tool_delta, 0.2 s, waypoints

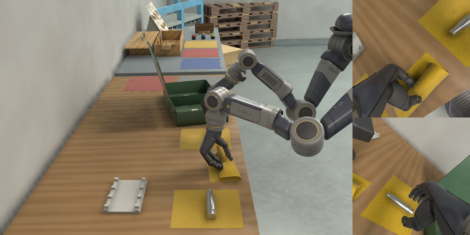R 137 591 1461, 1 100 0, -100 1 6, 50, tips 15 14 124, 21 79 126, 4 79 125, -12 80 122, -28 81 109. L 134 676 1222, 54 84 -7, 83 -54 -10, 22, tips 20 -19 126, 23 -57 127, 10 -55 129, -13 -49 121, -28 -49 109. Base. Camera 1542, -1 38 92, 100 4 0

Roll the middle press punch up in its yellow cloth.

R499500499500499500501t500500500i500500500m500500500r500500500l501500500 L501506502501500500485t499455484i495526489m495517491r501503499l500500500 B500500500
